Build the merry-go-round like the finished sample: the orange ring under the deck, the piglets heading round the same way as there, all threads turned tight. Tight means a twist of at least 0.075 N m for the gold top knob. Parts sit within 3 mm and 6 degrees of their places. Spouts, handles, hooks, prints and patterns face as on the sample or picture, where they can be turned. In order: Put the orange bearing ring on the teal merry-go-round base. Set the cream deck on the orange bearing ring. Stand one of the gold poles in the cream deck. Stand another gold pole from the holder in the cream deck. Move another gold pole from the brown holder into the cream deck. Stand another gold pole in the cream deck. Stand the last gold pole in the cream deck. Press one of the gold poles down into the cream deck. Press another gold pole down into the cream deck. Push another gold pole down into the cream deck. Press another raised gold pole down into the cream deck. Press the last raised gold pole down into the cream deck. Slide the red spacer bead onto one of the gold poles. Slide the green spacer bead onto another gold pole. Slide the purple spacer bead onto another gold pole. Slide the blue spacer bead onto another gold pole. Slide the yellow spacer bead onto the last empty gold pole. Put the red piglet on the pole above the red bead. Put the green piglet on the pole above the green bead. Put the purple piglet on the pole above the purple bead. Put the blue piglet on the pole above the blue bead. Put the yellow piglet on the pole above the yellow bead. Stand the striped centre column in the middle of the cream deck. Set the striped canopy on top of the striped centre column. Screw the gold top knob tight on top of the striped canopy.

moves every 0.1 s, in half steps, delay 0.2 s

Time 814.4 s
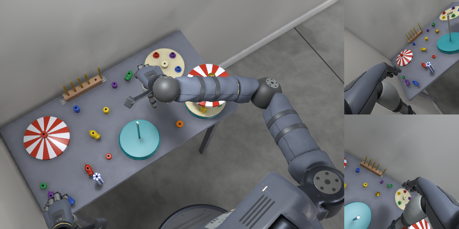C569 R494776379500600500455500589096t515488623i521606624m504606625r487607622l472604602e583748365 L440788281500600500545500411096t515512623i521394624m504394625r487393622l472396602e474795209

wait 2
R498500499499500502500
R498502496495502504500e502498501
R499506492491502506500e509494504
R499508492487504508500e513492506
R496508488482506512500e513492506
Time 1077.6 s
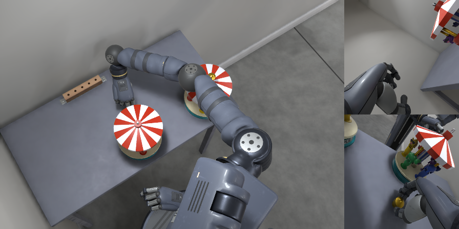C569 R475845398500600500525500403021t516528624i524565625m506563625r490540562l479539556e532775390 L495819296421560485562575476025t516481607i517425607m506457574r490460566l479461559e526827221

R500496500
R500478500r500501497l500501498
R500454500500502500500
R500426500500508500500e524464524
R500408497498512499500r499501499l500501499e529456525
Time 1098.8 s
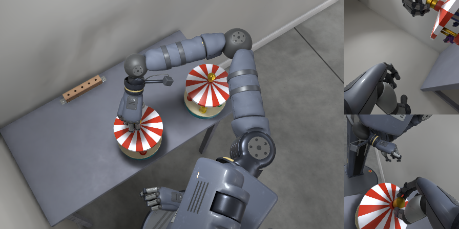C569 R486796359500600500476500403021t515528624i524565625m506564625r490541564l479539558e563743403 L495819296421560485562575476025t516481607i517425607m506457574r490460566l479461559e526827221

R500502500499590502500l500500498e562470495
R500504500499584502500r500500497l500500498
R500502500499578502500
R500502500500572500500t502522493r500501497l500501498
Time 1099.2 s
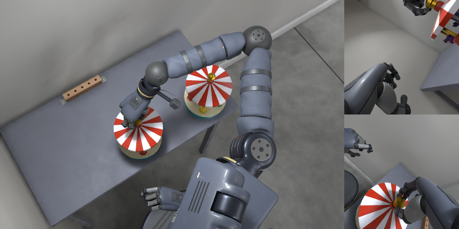C569 R486796359501600500427501432021t515528624i524564625m506564625r490541561l479540556e576738403 L495819296421560485562575476025t516481607i517425607m506457574r490460566l479461559e526827221

R500504500500572500500
R500504500500576500500r500501497l500501498e483502500
R500504500500580500500
R500504500500586500500
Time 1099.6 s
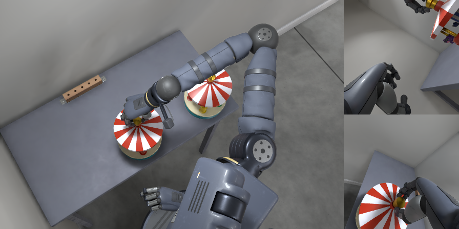C569 R487796359500600500401500488021t515528624i524564625m506564625r490541558l478541553e580734402 L495819296421560485562575476025t516481607i517425607m506457574r490460566l479461559e526827221

R498504499501594498500r499501499l500501499
R498504499501598498500e390476489
R498504499503598500500
R498502499501600498500e380482472
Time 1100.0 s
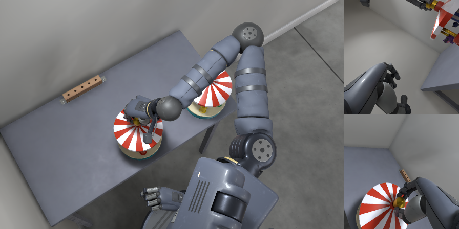C569 R487796359500600499414501552021t515528624i524564625m506564625r490542557l478541552e568733402 L495819296421560485562575476025t516481607i517425607m506457574r490460566l479461559e526827221

R498504499501600498500e386482464
R498504499501598498500e400458451
R498504499501596498500e415436440
R498502499501588498500e434438441
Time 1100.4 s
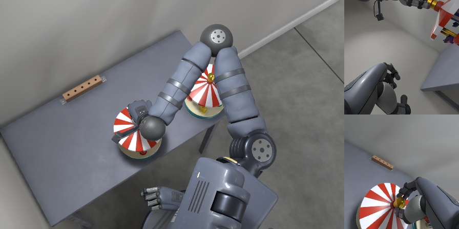C569 R486796359499600500471500596021t514528624i524564625m506564625r489542556l478542551e545729397 L495819296421560485562575476025t516481607i517425607m506457574r490460566l479461559e526827221

R498502499500574497500e452456454
R498502499500546497500
hold
hold
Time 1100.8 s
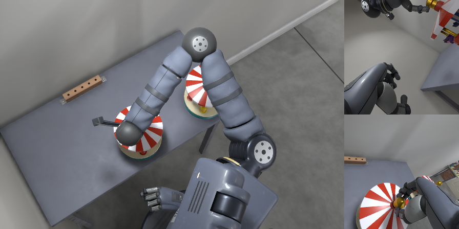C569 R486796359499600500525500597021t513528624i524564625m506564625r489542556l478542551e531717386 L495819296421560485562575476025t516481607i517425607m506457574r490460566l479461559e526827221

R498498499t504517495i499491497m500491497
R498496499t501507499i499496499m500497499
R500496500t500499500i500501500m500501500
R500496500500496500500t500498500i500502500m500502500
R501496498500472500500t500497500i500503500m500503500e517488504
